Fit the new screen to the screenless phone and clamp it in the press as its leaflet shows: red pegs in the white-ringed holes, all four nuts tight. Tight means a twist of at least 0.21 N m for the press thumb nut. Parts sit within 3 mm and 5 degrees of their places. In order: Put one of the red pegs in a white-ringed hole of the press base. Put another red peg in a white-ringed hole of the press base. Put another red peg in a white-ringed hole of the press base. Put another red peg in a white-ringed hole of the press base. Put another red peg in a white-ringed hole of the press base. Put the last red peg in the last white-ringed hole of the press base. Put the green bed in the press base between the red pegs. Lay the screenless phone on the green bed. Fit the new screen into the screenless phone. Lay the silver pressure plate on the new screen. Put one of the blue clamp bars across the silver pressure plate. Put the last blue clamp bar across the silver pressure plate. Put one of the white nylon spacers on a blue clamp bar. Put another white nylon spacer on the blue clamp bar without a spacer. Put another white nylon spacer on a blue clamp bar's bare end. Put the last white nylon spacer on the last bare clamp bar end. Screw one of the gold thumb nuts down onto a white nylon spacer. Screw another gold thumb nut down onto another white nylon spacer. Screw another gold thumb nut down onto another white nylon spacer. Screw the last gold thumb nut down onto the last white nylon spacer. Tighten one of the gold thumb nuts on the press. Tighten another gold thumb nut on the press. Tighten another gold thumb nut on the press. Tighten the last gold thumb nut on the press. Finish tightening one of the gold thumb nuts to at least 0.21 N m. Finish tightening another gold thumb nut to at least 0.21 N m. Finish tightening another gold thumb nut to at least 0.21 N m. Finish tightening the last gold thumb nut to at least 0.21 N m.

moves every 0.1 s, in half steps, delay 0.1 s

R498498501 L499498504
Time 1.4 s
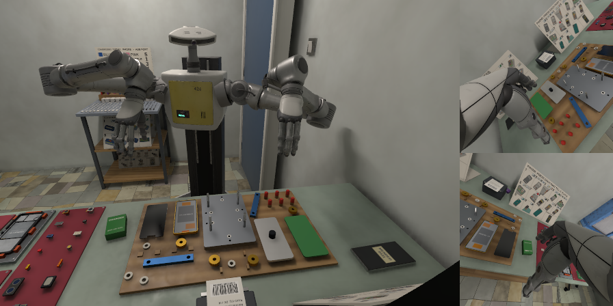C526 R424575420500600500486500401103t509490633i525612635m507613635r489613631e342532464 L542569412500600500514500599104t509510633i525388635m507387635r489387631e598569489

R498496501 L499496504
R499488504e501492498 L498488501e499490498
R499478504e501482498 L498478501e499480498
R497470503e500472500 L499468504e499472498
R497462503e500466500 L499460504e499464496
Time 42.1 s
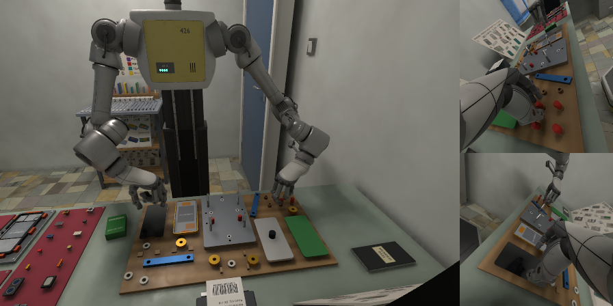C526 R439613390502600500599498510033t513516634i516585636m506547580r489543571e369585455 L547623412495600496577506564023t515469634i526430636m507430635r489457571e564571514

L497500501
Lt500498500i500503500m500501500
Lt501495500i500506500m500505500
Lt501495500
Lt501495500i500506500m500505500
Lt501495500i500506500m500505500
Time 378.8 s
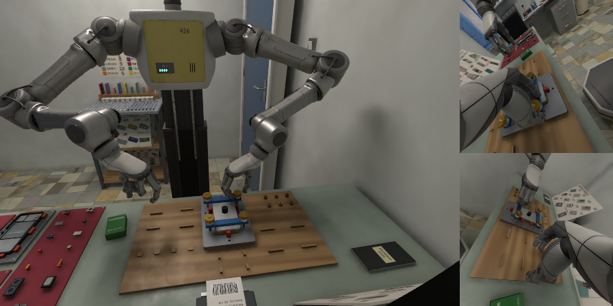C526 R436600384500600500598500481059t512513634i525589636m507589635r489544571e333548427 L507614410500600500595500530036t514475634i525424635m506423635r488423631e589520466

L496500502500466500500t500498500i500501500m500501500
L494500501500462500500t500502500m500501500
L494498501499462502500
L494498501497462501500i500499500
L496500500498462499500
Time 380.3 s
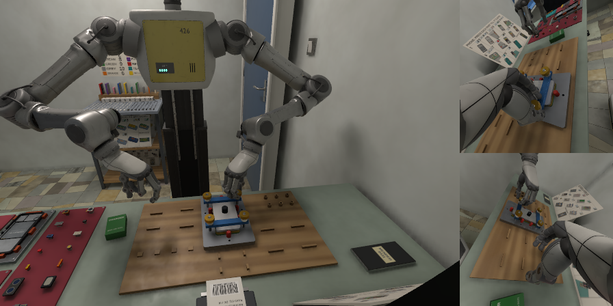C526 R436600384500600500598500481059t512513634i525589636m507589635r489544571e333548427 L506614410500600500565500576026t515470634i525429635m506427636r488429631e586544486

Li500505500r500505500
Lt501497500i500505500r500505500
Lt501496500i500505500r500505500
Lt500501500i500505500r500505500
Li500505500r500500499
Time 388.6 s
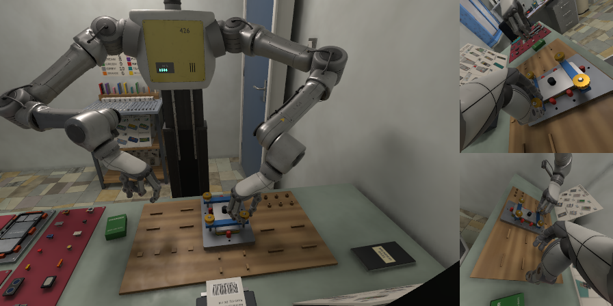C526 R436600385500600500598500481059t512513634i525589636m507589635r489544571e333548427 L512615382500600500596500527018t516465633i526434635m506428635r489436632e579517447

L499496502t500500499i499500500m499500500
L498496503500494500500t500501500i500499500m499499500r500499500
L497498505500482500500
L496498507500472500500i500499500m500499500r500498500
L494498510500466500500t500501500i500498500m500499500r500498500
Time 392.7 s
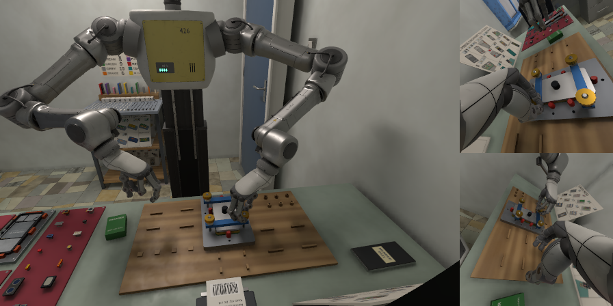C526 R436600385500600500598500482059t512513634i525589636m507589635r489544571e333548426 L511615384500600501586500551004t517459632i523452630m506426635r488435631e581516450

L505496482498532499500t502477490e478484467
L503496481498528499500t502478490i499502499e485506483
L502496482498520499500t502478490e487512487
Lt502478490
Lt502478490
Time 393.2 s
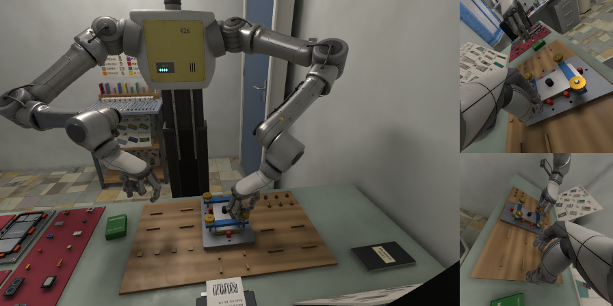C526 R436600385500600500598500482059t512513634i525589636m507589635r489544571e333548426 L513615384500600501596500528002t517457632i522453630m506425636r487434632e578512444

Lt502479490
Lt501480492m500510497
L499496483t501490496i500501499m500505498r501502499
L497496486t500501500i500499500m500501500r500500501
L496496491m500499500r500499500
L496496495r500499500
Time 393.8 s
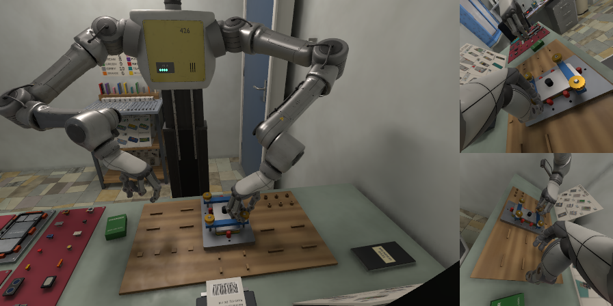C526 R436600385500600500598500481059t512513634i525589636m507589635r489544571e333548426 L512615384500600501596500527006t517461633i522454630m506424636r487434632e578511443

L495494497t500498499i500497501m500499500r500499499
Li500496501m500498500r500498500
Lt500503499i501489502m500495500r500494500
Lt499509500i502476505m500492500r501493499
Lt498511501i502466506r501490499
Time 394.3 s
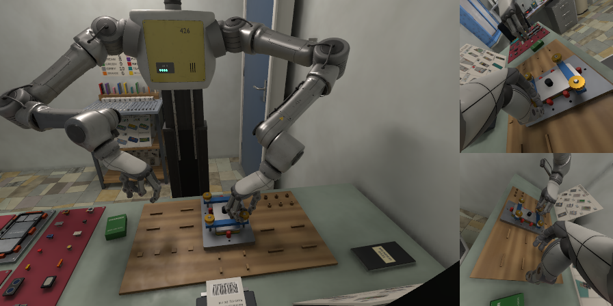C526 R436600385500600500598500481059t512513634i525589636m507589635r489544571e333548427 L512615384500600500596500527013t516465633i522452628m506420636r487429632e578511444

Li502464507m501497500r501494500
Lt499505501i501479502m501501500r501497501
Li501498501m501502500
Li500507500m500503499r500501500
Li500508500m500503499
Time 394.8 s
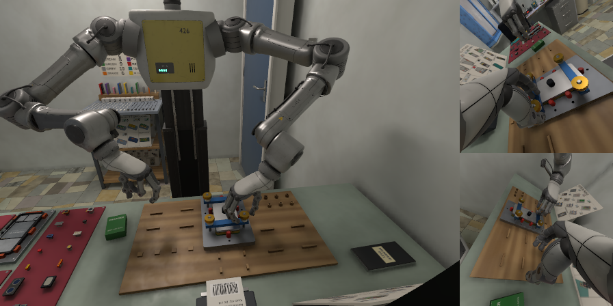C526 R436600384500600500598500481059t512513634i525589636m507589635r489544571e333548427 L512614383500600500596500527043t514476634i525417635m507417636r489422632e578511443

Lm500503500
Lm500503500
Lt500501500i500498500m500501500r500498500
L499488502500498500500m500501500
L498472503500492500500
L488466500500486500500t500501500
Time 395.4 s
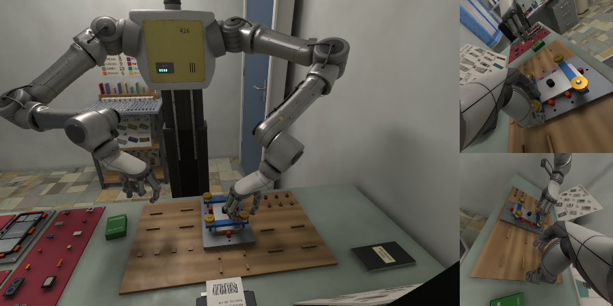C526 R436600384500600500598500481059t512513634i525589636m507589635r489544571e333548427 L512614383500600500596500527039t514476634i525422635m507421635r488421631e578510444

L472472496500480500500
L451482495500474500500
L432490492500468500500
L422496493499466502500
L423498491497464501500
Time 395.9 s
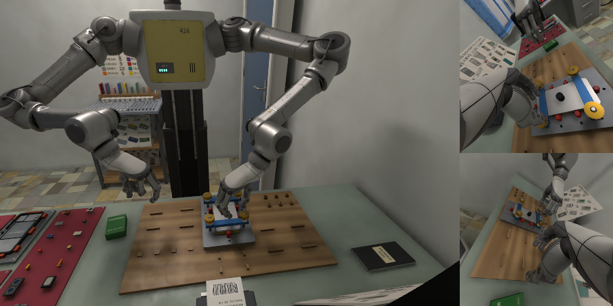C526 R436600384500600500598500481059t512513634i525589636m507589635r489544571e333548427 L503608381501600501589499546040t514477634i525421635m507421635r488421631e578509443

L430500491497466501500
L439502492497468501500
L457512494497474501500
L478524498497480501500
L493530500497488501500t500499500i500499500r500502500
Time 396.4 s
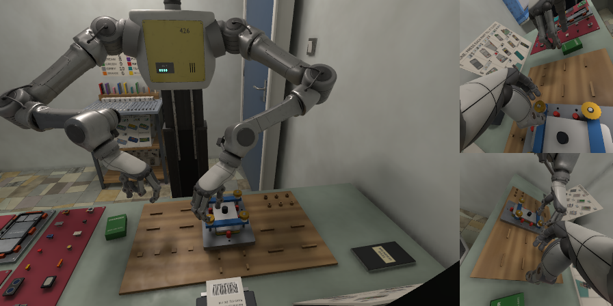C526 R436600384500600500598500481059t512513634i525589636m507589635r489544571e333548427 L486609379500600501572499570040t514477634i525421635m507421635r488421631e572531446

L501528503t500494499i500502500m500501500
L498516503500498500500t500498500i500501500m500502500
Lt500498500m500501500
Lt500493499i500504500m500503500
Lt500499500i500500501m500501500r500501500
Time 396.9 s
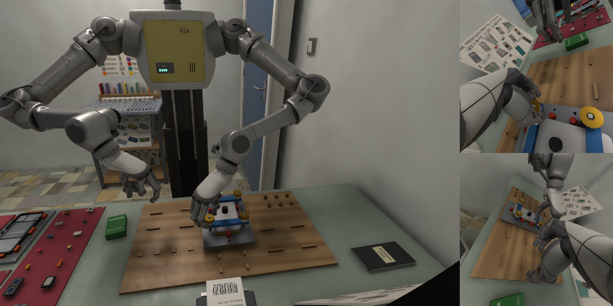C526 R436600384500600500598500481059t512513634i525589636m507589635r489544571e333548427 L485614378500600500568500574036t514474634i525422635m507423635r488423631e569538448

Lt500492498i500505499m500503499r500505500
Lt500502501i500501500m500501500r500502500
Lt500499501i500505500m500504500r500504500
Lt500500501r500505500
Lt501497500i500505500m500505500
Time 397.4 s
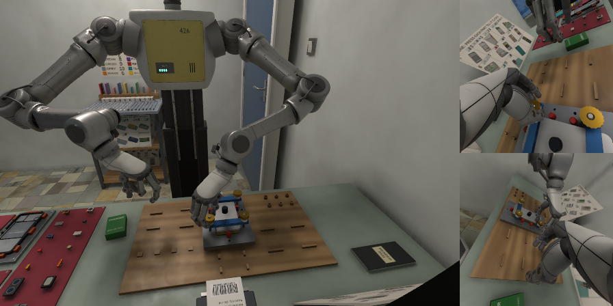C526 R436600384500600500598500481059t512513634i525589636m507589635r489544571e333548427 L485614378500600500568500574029t515470634i525426635m507426635r488426631e569538448

Lt501496500i500505500m500499500r500505500
Li500505500m500499500r500505500
Lt501497500i500505500r500505500
Lt500501500i500506500r500505500
Li500506500r500505500
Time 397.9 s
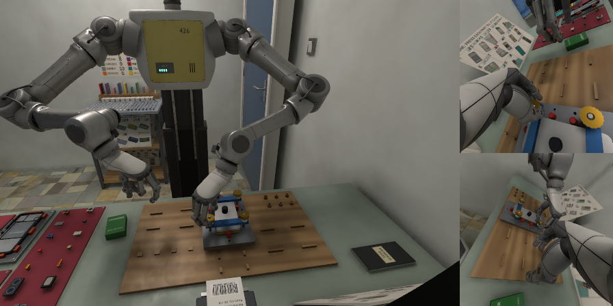C526 R436600384500600500598500481059t512513634i525589636m507589635r489544571e333548427 L485614378500600500568500574021t516466634i525434636m507426635r488434631e569538448

Li500506500r500500499
Li500506500r500499499
Li500506500
Lt501489497i499506497m500504499r500501500
Lt502478494i498511495m500507498
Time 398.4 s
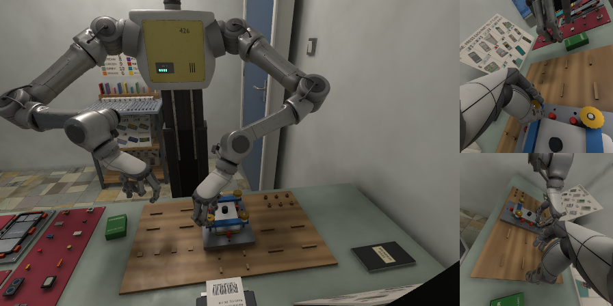C526 R436600384500600500598500481059t512513634i525589636m507589635r489544571e333548427 L485614378500600500568500574018t516468634i525442636m507426635r488435631e569538448

Lt503474491i497512493m500509497r500503499
L503498499t502481493i498507497r501504499
L506498494t501479492m499510497r501505498
L510498492t502477490m499511496r501506498
L512498489t502474489i499506497m499512496
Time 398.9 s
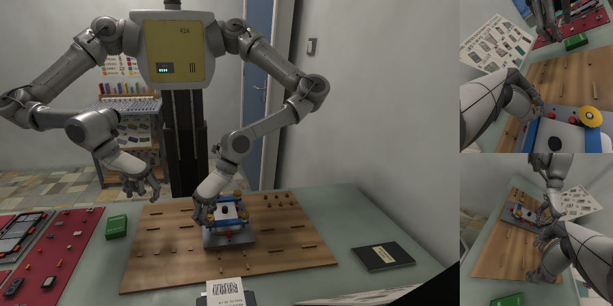C526 R436600385500600500598500481059t512513634i525589636m507589635r489544571e333548427 L485614379500600501568500574008t517462633i523449633m507427635r489435631e570538448

L512498489498506499500t502474489r500506498
L512498489498518499500t502474489
L512498489498528499500t503474489i498509496m500510497r500504499
L510498488498532499500t503474489
L510498488498532499500t503474489
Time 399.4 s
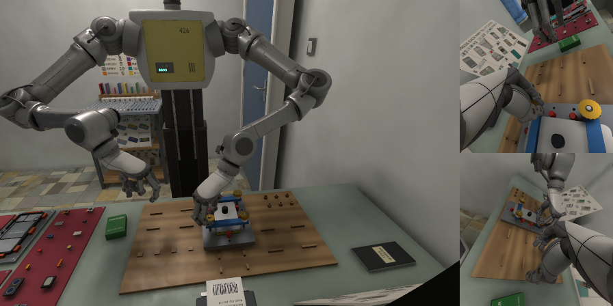C526 R436600385500600500598500481059t512513634i525589636m507589635r489544571e333548427 L485614379500600500576500565007t517461633i524449633m506427635r488437631e570533445

L510498488498532499500t503474489
L509498487498534499500t502475489r501503499e475416439
L507498485500534500500t502476489m500511496e461402428
L505496484500532500500t502477490i499502498e449406427
L504496483499528497500t502477490
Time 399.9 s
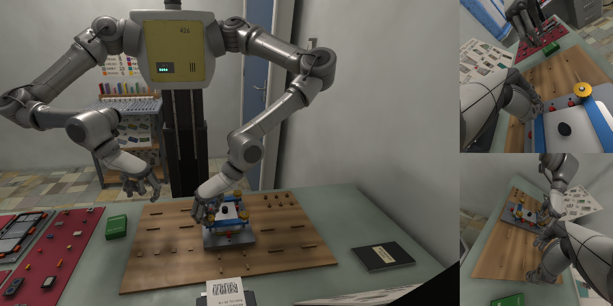C526 R436600385500600500598500482059t512513634i525589636m507589635r489544571e333548426 L486615379499600501592500540002t517458632i522456630m506425636r488437631e567515433

L501496484497520498500t502478490e463454462
Lt501480491m500512496r501503499e476480478
L500496486498504499500t501490496i500502499m500506498r501502500
L498496489t500501500i500501500m500501500r501500500
L495496492i500499500m500499500r500499500
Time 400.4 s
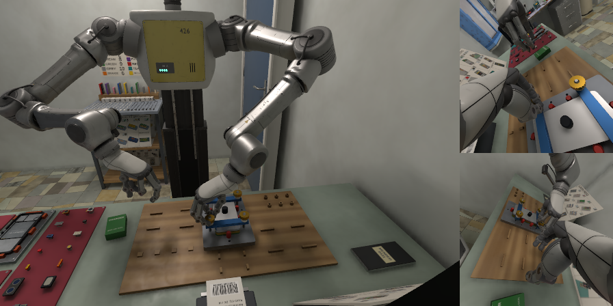C526 R436600385500600500598500482059t512513634i525589636m507589635r489544571e333548426 L487615379499600500596501528002t517457632i522454630m506424636r487436631e560505425

L494496498t500499500
Lt501497499i500498500m500499500r500498500
L496496500t501497499i500497501m500498500r501497500
Lt500502499i501489502m500495500r501494500
L494496498t499508500i502477504m500493499r501492500
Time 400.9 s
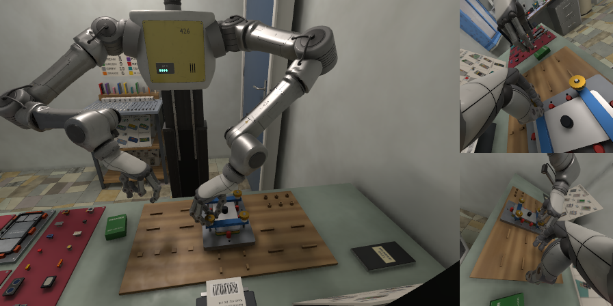C526 R436600384500600500598500481059t512513634i525589636m507589635r489544571e333548426 L487615379500600500596500527010t516464633i522454630m506422636r487435631e561504425

Lt498510500i502467505r501487500
Lt498509501i502464507m500498499r502488500
L490496496i502463507m500501500r501494500
Li502459506m500502500r500501500
L494500501501500498500i501496501m500503500
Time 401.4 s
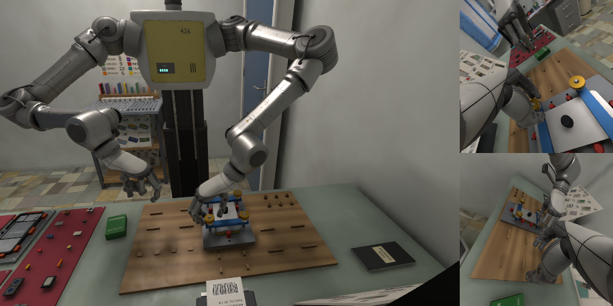C526 R436600385500600500598500481059t512513634i525589636m507589635r489544571e333548427 L487614379499600500596501527040t514475634i524421634m506416635r489420631e561504425

Li500509501m500503500
Li500515500m500503500
Lm500503500
Lm500503500
L501500506i500501500m500503500
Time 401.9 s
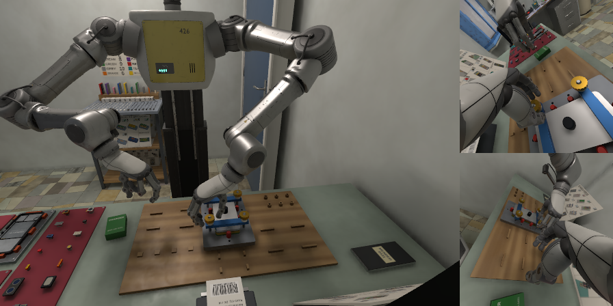C526 R436600385500600500598500481059t512513634i525589636m507589635r489544571e333548427 L486614379500600500596500527038t514476634i525422635m506420635r489423631e560504425

L502498508
hold
hold
hold
L498500503500486500500m500501500e511522512
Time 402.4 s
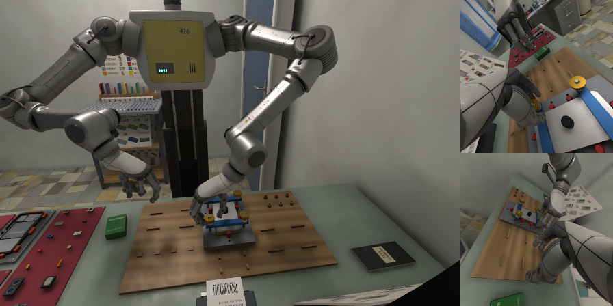C526 R436600384500600500598500481059t512513634i525589636m507589635r489544571e333548427 L487614379500600500596500527037t514476634i525423635m506423635r489423631e561504425

L495500504500472500500t500499500r500501501
L493498507500466500500t500493499i500503500m500502500r500504501
L498498503497462501500t501488498i499506499m500503499r500501500
L497498501497462501500t501488498i499507499m500504499
L497498501497462501500t499505501i500498501m500499500
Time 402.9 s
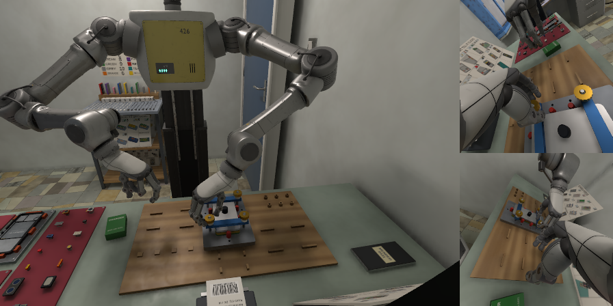C526 R436600385500600500598500481059t512513634i525589636m507589635r489544571e333548427 L486614379501600501588499548029t515470633i525426635m506424635r489425632e569519436

L498498499497462501500i501496501
L498500499499462502500
L499500502500474500500
L499498502498488499500m500501500
L499498502
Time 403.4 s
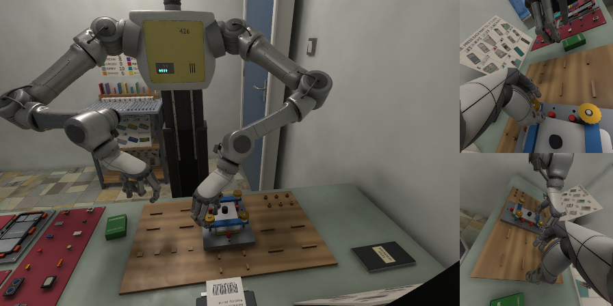C526 R436600384500600500598500481059t512513634i525589636m507589635r489544571e333548427 L485614379500600501569499573034t514474634i525425635m506423635r488424631e570536446

Lt500498500i500501500m500501500
Lt501495500i500504500r500504500
Lt501495500i500505500
Lt501495500i500505500r500504500
Lt501496500i500505500r500504500
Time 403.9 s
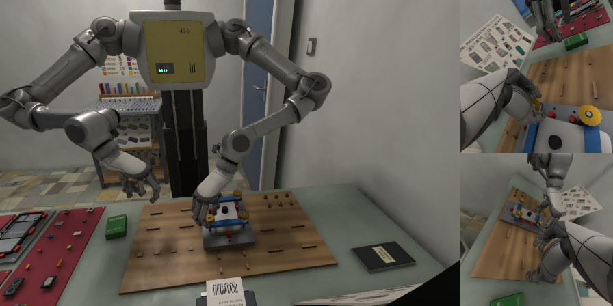C526 R436600384500600500598500481059t512513634i525589636m507589635r489544571e333548427 L485614379500600500568500574029t515471634i525428635m506423636r489427631e570537447

Lt501496500i500505500r500504500
Lt501497500i500505500r500504500
Lt501497500i500505500r500504500
Lt501497500i500505500r500505500
Lt501497500i500505500r500499500
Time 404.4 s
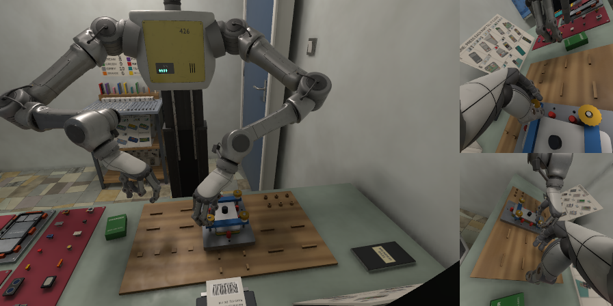C526 R436600384500600500598500481059t512513634i525589636m507589635r489544571e333548427 L485614379500600500568500574020t516465634i525435635m506423636r489432631e570537447

Lt501497500i500505500r500499500
Lt500501500i500506500
Lt500501500
Lt501490497i499505498m500504499r500502499
Lt502478493i497510495m500507498r500503499
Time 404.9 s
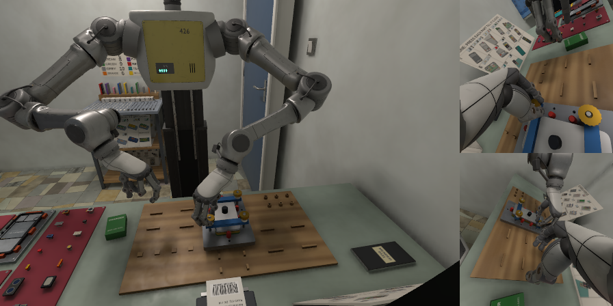C526 R436600384500600500598500481059t512513634i525589636m507589635r489544571e333548427 L485614379500600500568500574016t516464634i526442636m506423636r488432631e570536447

Lt503473489i497513493m500509497r500504499
Lt502476490i498509495m500509497
L504498498t502476489i498509495m500511496r501506498
L507498493t501479490r501507498
L509498489t501478490i499505498m499512496
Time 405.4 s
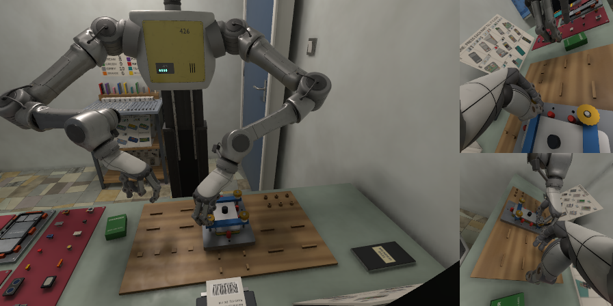C526 R436600385500600500598500481059t512513634i525589636m507589635r489544571e333548427 L485614379500600500568500574002t518457633i523452631m507424635r488432631e570537447

L512498489t501478490
L512496489500508500500t501478490
L512498489500520500500t501478490
L512498489498528499500t502476489m500510497r500504499
L512498489498532499500t502476489
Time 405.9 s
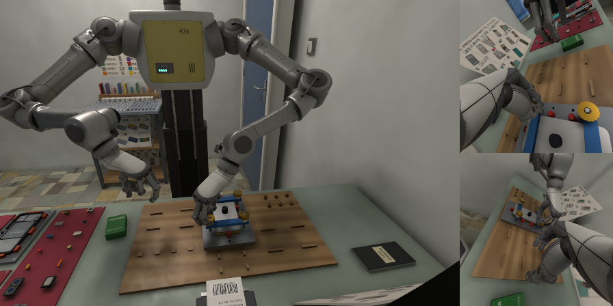C526 R436600385500600500598500481059t512513634i525589636m507589635r489544571e333548427 L485614379500600501573500569002t517457633i523453631m506425635r488433631e570533445

L510498488498534499500t502476489r501504499e487426449
L510498488498534499500t502477489
L509496487498534499500t502476489i498508496
L509496487500534500500t502476489
L507496485500532500500t502475489m500511497e440400426
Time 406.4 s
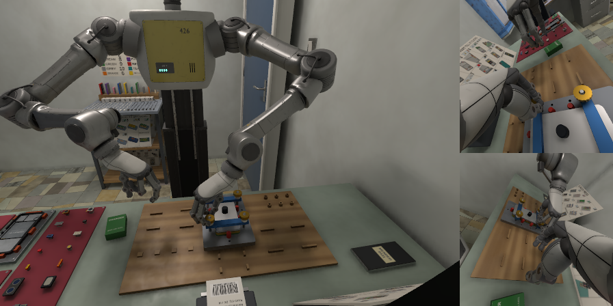C526 R436600385500600500598500481059t512513634i525589636m507589635r489544571e333548426 L486614380500600500590500544004t518457633i524450632m506424635r487433631e568517434

L504496486499526497500t503475489r501504499e446428444
L500496488497516498500t502475489e464462467
Lt502479491i499504498m500511497r501503499e483488486
L498496492t501491497i500502499m500505499r501501500
L496496495498502499500t500501500i500500499m500499500r500499500
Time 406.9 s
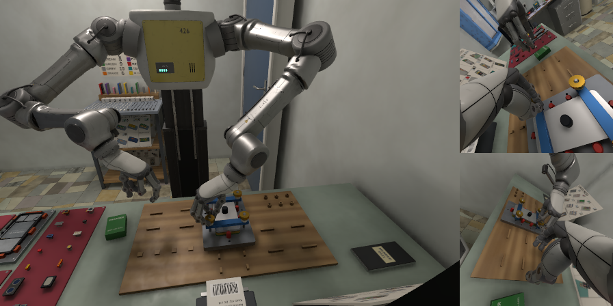C526 R436600385500600500598500482059t512513634i525589636m507589635r489544571e333548426 L488614379500600500596500527002t518456633i522453631m506422636r488434631e559502424

L494496498i500499500
L493496503t500501500r500499500
L492496505i500498501m500499500r500498500e506510506
Lt500498499i500497501m500498500r501496500e507516507
L496496502500500500500t499504499i501488502m500494500r501494500
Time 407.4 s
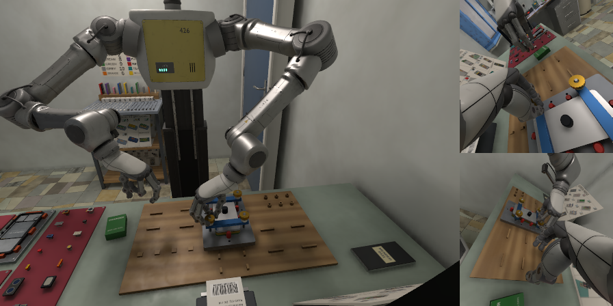C526 R436600384500600500598500481059t512513634i525589636m507589635r489544571e333548427 L487614379500600500596500527009t516462634i522453630m506421636r487433631e559502424

Lt498510499i502478504m500492499r501489500
Lt498512500i502472505r501488500
L494496501i502470506m500497499r501494500
Li502477503m500501500r500501500
Li501494501m500502500
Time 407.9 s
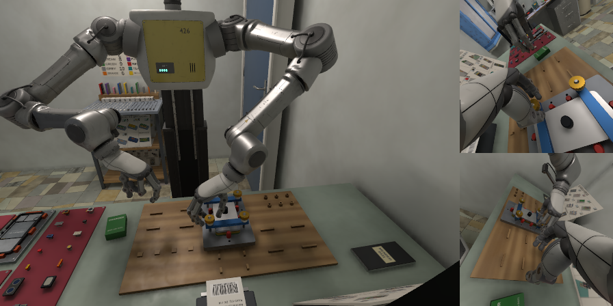C526 R436600384500600500598500481059t512513634i525589636m507589635r489544571e333548427 L487614379500600500596500527038t515474634i524427634m506412635r489419631e560503425

Li500502500m500503500
Lm500503500
Li500503500m500503500
Lm500503500
Lm500503500
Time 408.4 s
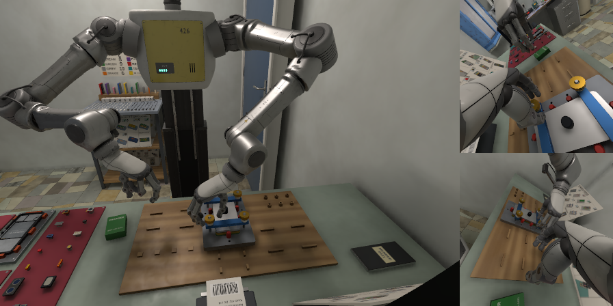C526 R436600385500600500598500481059t512513634i525589636m507589635r489544571e333548427 L487614379500600500596500527040t514476634i525423635m506416635r488423631e560503425

L498496503t500502500i500498500m500501500r500498500
L500480504500496500500m500503500
L499466509500490500500t500501500e524500518
L494468525500484500500
L489480543500478500500
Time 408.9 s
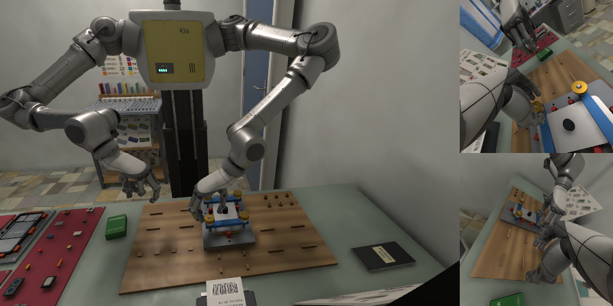C526 R436600384500600500598500481059t512513634i525589636m507589635r489544571e333548427 L487610380501600500595499531040t514477634i525421635m506421635r488421631e563502427

L486490560499470502500
L485496571499466502500
L485498576499464502500
L483498575500464500500
L483502567498466499500
